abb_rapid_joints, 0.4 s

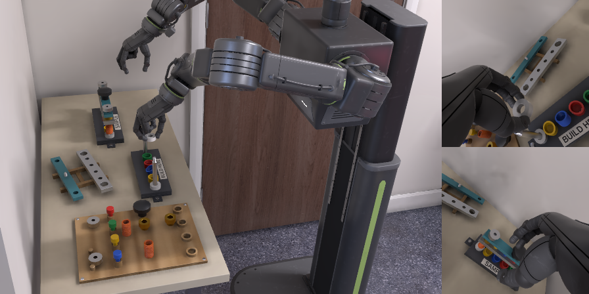R joints 127 75 -125 121 -110 60 -128, 494 -311 214, 0 0 -100, 100 0 0, 40, tips 13 13 104, 20 66 105, 5 66 105, -9 34 55, -18 32 50. L joints 109 8 -116 105 64 -68 105, 495 -52 143, 0 1 -100, -100 2 0, 19, tips 13 -23 104, 20 -55 105, 5 -54 105, -9 -35 47, -18 -35 43. Torso joints 706. Base. Camera 666 1125 856, -25 -81 -53, -96 27 4
T_ROB_R: MoveAbsJ [127.2,74.9,-125.1,121.4,-110.3,60.4,-128.4], vmax, fine, tool0;
T_ROB_R: g_MoveTo 40.1;
T_ROB_R: Set_thumb [12.7,13.0,104.5];
T_ROB_R: Set_index [19.6,65.6,105.1];
T_ROB_R: Set_middle [5.4,65.8,104.9];
T_ROB_R: Set_ring [-8.6,33.9,55.4];
T_ROB_R: Set_little [-17.7,32.5,49.8];
T_ROB_L: MoveAbsJ [109.2,7.6,-116.4,104.9,63.6,-68.3,105.1], vmax, fine, tool0;
T_ROB_L: g_MoveTo 19.3;
T_ROB_L: Set_thumb [12.7,-22.6,104.0];
T_ROB_L: Set_index [20.2,-55.3,105.4];
T_ROB_L: Set_middle [5.3,-53.8,105.2];
T_ROB_L: Set_ring [-8.5,-35.4,46.8];
T_ROB_L: Set_little [-18.4,-35.2,42.9];
Set_torso [706.0];
Set_base [0.0,0.0,0.0];

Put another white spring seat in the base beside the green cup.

T_ROB_R: MoveAbsJ [127.2,74.8,-125.1,121.4,-110.3,60.4,-128.3], vmax, fine, tool0;
T_ROB_R: g_MoveTo 40.4;
T_ROB_R: Set_thumb [12.8,12.7,104.5];
T_ROB_R: Set_index [19.6,65.8,105.1];
T_ROB_R: Set_middle [5.4,66.0,104.9];
T_ROB_R: Set_ring [-8.8,34.0,55.4];
T_ROB_R: Set_little [-17.1,32.5,50.3];
T_ROB_L: MoveAbsJ [101.9,-5.2,-110.0,88.9,62.8,-65.4,91.4], vmax, fine, tool0;
T_ROB_L: g_MoveTo 4.7;
T_ROB_L: Set_thumb [13.6,-36.6,99.7];
T_ROB_L: Set_index [18.9,-47.0,103.1];
T_ROB_L: Set_middle [5.0,-47.2,102.8];
T_ROB_L: Set_ring [-8.8,-34.7,47.3];
T_ROB_L: Set_little [-18.1,-35.3,42.8];
Set_base [0.0,0.1,0.0];
